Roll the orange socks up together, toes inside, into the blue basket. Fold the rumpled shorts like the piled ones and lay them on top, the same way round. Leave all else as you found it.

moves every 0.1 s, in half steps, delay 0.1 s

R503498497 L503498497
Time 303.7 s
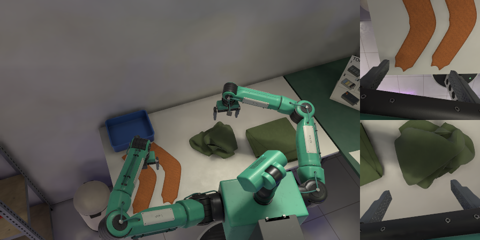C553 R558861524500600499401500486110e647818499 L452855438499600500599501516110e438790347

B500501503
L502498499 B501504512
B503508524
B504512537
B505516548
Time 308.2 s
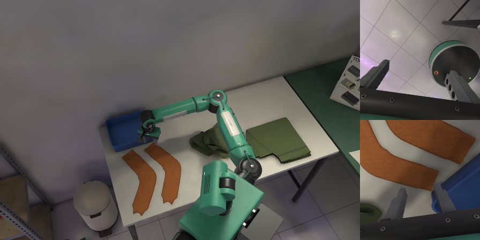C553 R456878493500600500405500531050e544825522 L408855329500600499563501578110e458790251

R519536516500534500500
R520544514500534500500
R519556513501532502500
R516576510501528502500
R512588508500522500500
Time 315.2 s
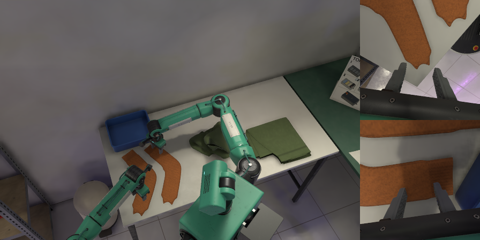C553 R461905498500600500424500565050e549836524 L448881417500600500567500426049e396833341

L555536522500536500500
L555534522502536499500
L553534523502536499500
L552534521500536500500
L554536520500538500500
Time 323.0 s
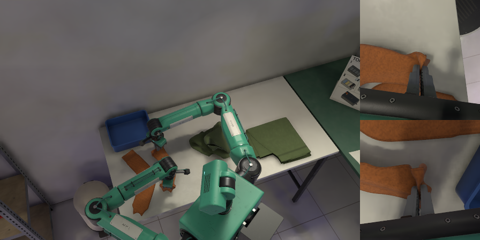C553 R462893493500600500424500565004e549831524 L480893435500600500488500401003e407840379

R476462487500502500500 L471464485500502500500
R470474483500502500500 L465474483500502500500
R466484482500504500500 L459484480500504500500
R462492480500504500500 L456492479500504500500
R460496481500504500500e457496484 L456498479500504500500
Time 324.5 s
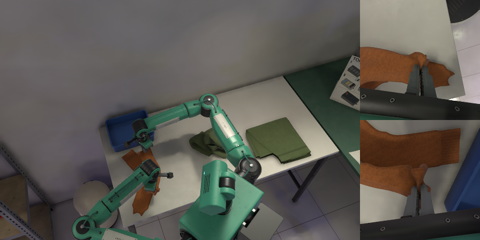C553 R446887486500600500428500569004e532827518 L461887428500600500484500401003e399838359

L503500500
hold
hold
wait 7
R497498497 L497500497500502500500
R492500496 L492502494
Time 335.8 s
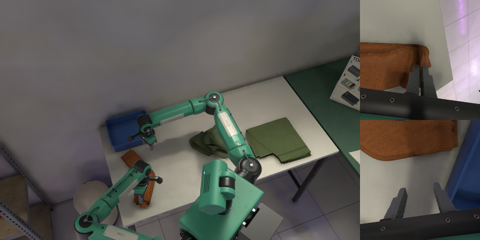C553 R455881491500600500432500574049e544826522 L444904418491590456483455412004e401837365

R576480519498502501500 L504498507484500503500e518478543
R578480518498504501500 L504500507484500503500e519484544
R578484518 L504500507484500503500e519486541
R576486519500502497500 L502504506484500503500e518484537
R576490519500504497500 L502504506485500504500
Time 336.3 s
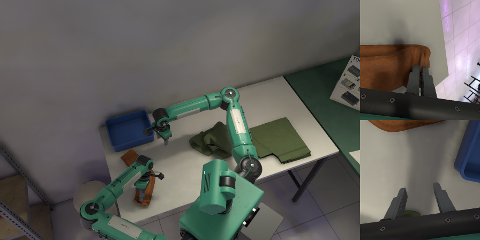C553 R475877496499600499434500575049e565824526 L444904420489582443484442420004e406832376

R575488518 L501502507485500504500e521486537
R577494516500504500500 L504506507484500503500e524486540
R578496518 L502506509483500504500e529484546
R575496518500504500500 L502506509483500504500e532482547
R561498514 L501506504484500503500e529486541
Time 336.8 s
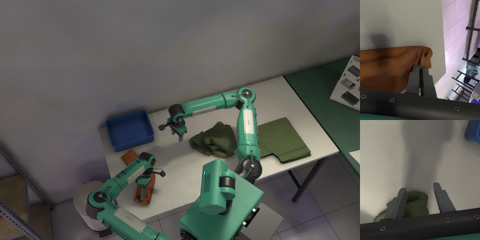C553 R495875502499600500436500577049e586826526 L445906422487572432486430429004e413827387

R543498508499502498500 L500504503488500502500
R523498502 L500502500e514498520
hold
hold
hold
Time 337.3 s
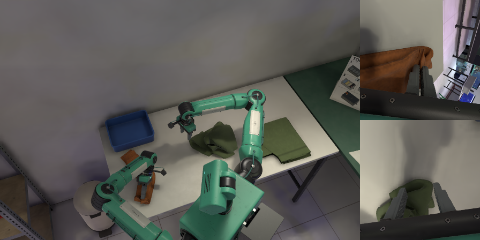C553 R503875504500600499437501578049e593827525 L445907423486567427487425435004e416826391

hold
hold
R499498496
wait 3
L499494498e504494505
L498488501e507482505
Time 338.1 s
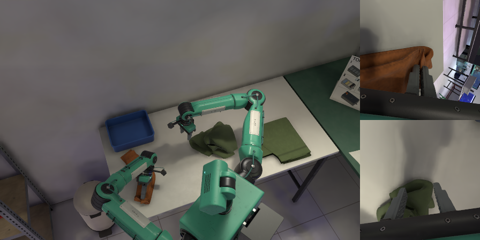C553 R503875503500600499437501578049e592827526 L445906423486567427487425435004e416825391

L500488500503502500500e507482505
hold
R500496497
hold
hold
hold
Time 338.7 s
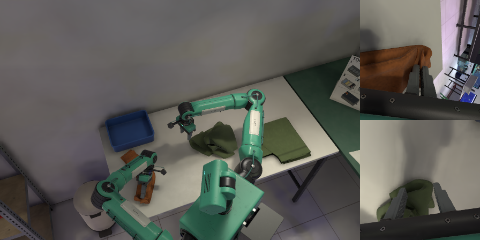C553 R503875503500600499437501578049e592827526 L445905424485567428487426434004e416822391

L502488509500500500518
L504476520e518482519
L507466530510500497500e522454513
L509464532520500496500e510452497
L504468520527500495500e491462474
L501478504527500495500
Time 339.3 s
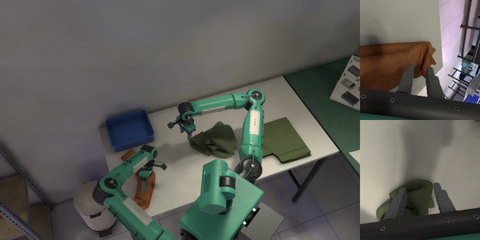C553 R503875504500600499437501578049e592827526 L446898430487574434485433428022e418813391

L499484496526500494500
L500488494526500494500
L499490493526500494500
L498492491527500495500e469500448
L499494490527500495500e469508448
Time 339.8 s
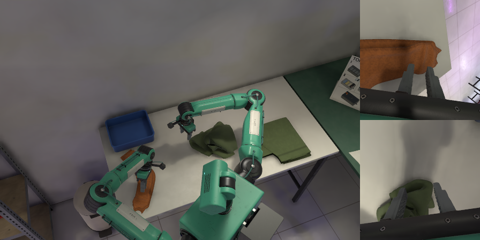C553 R503875503500600499437501578049e592827526 L446895430491588454482453414022e411809378

L499498490526500494500e472506448
L498498488526500494500
L498498486526498494500
L499498483526500494500
L497498481526500496500
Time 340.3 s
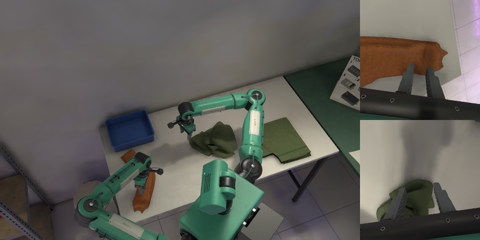C553 R503875503500600499437501578049e592827526 L446894428495596474481473406022e406810366

L496498480526500496500
L498500479525500495500
L497500481522500495500
L498498486515500496500
L499498490509500498500
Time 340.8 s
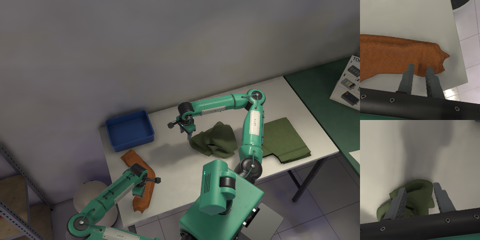C553 R503875503500600499437501578049e593827526 L445895423499600497480497402022e400812347

hold
hold
hold
hold
L502498499502496499500e503496503
L503496503502490496500
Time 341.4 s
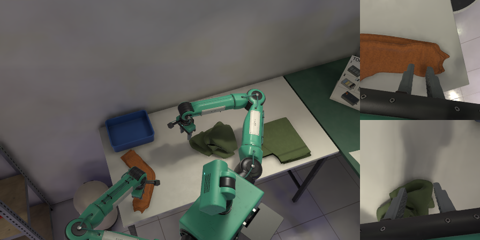C553 R503875503500600499437501578049e592827526 L445895422500600500480500402022e400812346

L504496505503484495500
L505496506506478492500
L505492509507470489500e498502488
L508490512507464486500e497498484
L509486516509458482500e497504484
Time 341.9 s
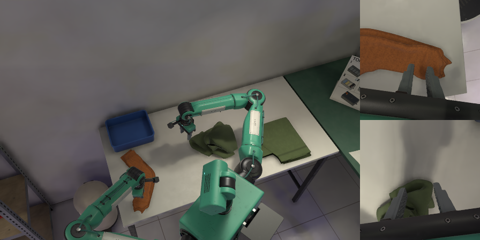C553 R503875503500600499437501578049e592827526 L446893425507600505500505400022e399812344

L508484519509450479500e495508478
L505482522509444477500e495508475
L504478523509440474500e496508474
L502472527508434469500e494510468
L502468530509430464500e497510471
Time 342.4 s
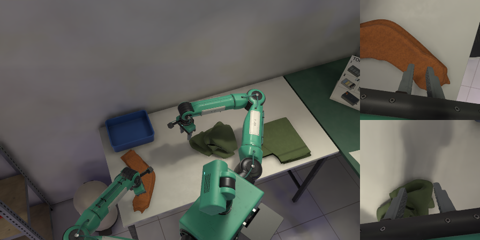C553 R503875503500600499437501578049e592827526 L447889431521596519549507413022e398814337

L499464533508428459500e496510467
L493458535505424456500e496512467
L487452534504422452500e497512466
L482448534503420445500e499514464
L477442535502420441500e499512462
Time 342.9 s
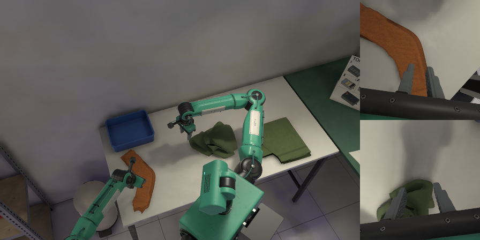C553 R503875503500600499437501578049e592827526 L445878440535583544591481463022e398816328

L469438534502420435500
L462434532503422432500
L455430528502424428500
L450428524503428424500
L443426519504432421500
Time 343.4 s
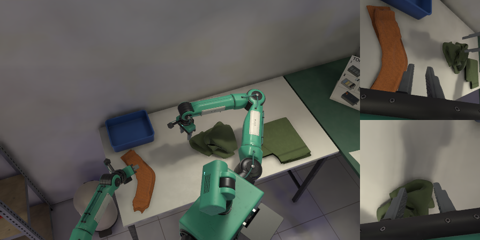C553 R503875503500600499437501578049e592827526 L435862449537559572566429524022e398818317

L436426515505436420500e502518459
L431426509508440417500e503518461
L426428502510444416500e505516462
L424428497513448416500e506514464
L423430489514454417500e506518466
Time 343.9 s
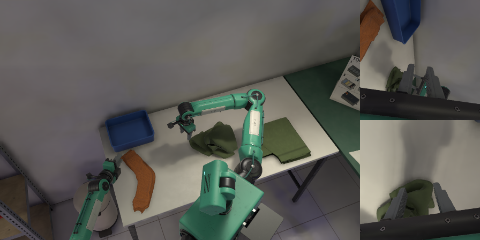C553 R503875503500600499437501578049e592827526 L419845452526532591491407535022e399820309

L423434484516458420500e507514468
L422438479519464424500
L425442477520468428500
L427446473521472432500
L434450469522474437500
